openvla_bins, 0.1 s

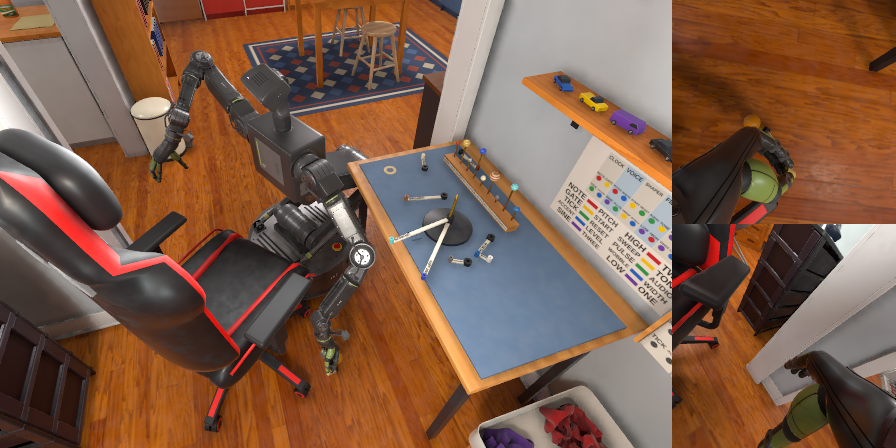R -656 -205 1457, 0 67 74, -74 50 -45, 96, tips 15 -12 123, 21 106 124, 4 106 125, -13 107 122, -28 104 102. L -28 560 1401, -17 98 -4, -47 -12 -87, 2, tips 15 -41 123, 23 -58 125, 5 -58 124, -10 -43 56, -22 -42 51. Base. Camera 1604, -1 -67 -74

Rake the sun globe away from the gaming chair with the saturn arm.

128 128 128 128 128 128 255 128 128 128 128 128 128 128 128 128 128 128 128 128 128 128 129 127 130 128 128 128 0 128 128 128 128 128 128 128 128 128 128 128 128 128 128 128 128 128 128
